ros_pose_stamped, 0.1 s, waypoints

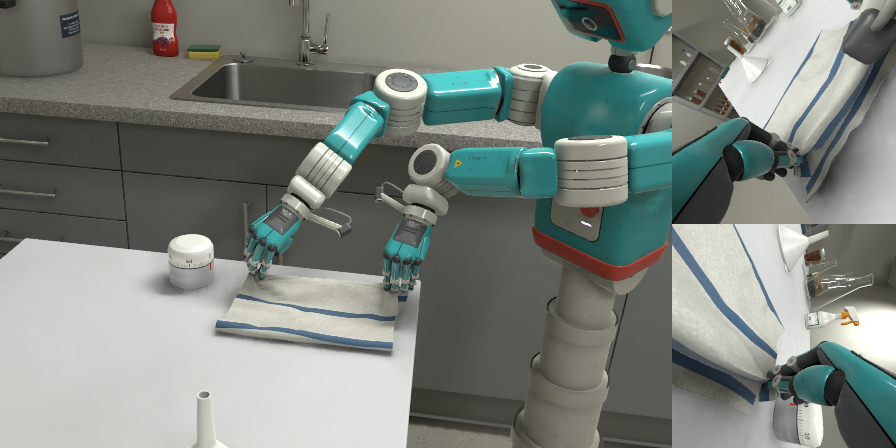R 537 -167 953, 30 -24 -92, 88 45 17, 0, tips 10 28 83, 16 33 83, 3 33 84, -8 29 81, -18 30 73. L 412 -41 954, 8 -7 -99, -87 -49 -4, 0, tips 11 -26 83, 13 -34 83, 2 -29 83, -8 -28 80, -18 -30 72. Camera 996 592 1452, -55 -71 -43, -80 60 4
right_pose: {position: {x: 0.5375, y: -0.1667, z: 0.9530}, orientation: {x: 0.524, y: 0.829, z: -0.023, w: 0.195}}
right_gripper: {position: 0.0000}
right_thumb: {thumb_x: 0.0098, thumb_y: 0.0276, thumb_z: 0.0831}
right_index: {index_x: 0.0156, index_y: 0.0326, index_z: 0.0827}
right_middle: {middle_x: 0.0032, middle_y: 0.0332, middle_z: 0.0841}
right_ring: {ring_x: -0.0080, ring_y: 0.0286, ring_z: 0.0807}
right_little: {little_x: -0.0177, little_y: 0.0303, little_z: 0.0725}
left_pose: {position: {x: 0.4117, y: -0.0413, z: 0.9541}, orientation: {x: 0.861, y: -0.507, z: 0.053, w: 0.010}}
left_gripper: {position: 0.0000}
left_thumb: {thumb_x: 0.0112, thumb_y: -0.0263, thumb_z: 0.0833}
left_index: {index_x: 0.0133, index_y: -0.0336, index_z: 0.0829}
left_middle: {middle_x: 0.0021, middle_y: -0.0292, middle_z: 0.0831}
left_ring: {ring_x: -0.0085, ring_y: -0.0280, ring_z: 0.0801}
left_little: {little_x: -0.0175, little_y: -0.0298, little_z: 0.0723}

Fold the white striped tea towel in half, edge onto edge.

right_pose: {position: {x: 0.5359, y: -0.1654, z: 0.9530}, orientation: {x: 0.524, y: 0.829, z: -0.022, w: 0.196}}
right_gripper: {position: 0.0003}
right_thumb: {thumb_x: 0.0113, thumb_y: 0.0441, thumb_z: 0.0771}
right_index: {index_x: 0.0130, index_y: 0.0248, index_z: 0.0793}
right_middle: {middle_x: 0.0030, middle_y: 0.0282, middle_z: 0.0806}
right_ring: {ring_x: -0.0080, ring_y: 0.0288, ring_z: 0.0806}
right_little: {little_x: -0.0177, little_y: 0.0311, little_z: 0.0721}
left_pose: {position: {x: 0.4117, y: -0.0412, z: 0.9541}, orientation: {x: 0.860, y: -0.507, z: 0.056, w: 0.003}}
left_thumb: {thumb_x: 0.0113, thumb_y: -0.0422, thumb_z: 0.0784}
left_index: {index_x: 0.0124, index_y: -0.0235, index_z: 0.0790}
left_middle: {middle_x: 0.0029, middle_y: -0.0261, middle_z: 0.0815}
left_ring: {ring_x: -0.0084, ring_y: -0.0288, ring_z: 0.0798}
left_little: {little_x: -0.0176, little_y: -0.0298, little_z: 0.0723}
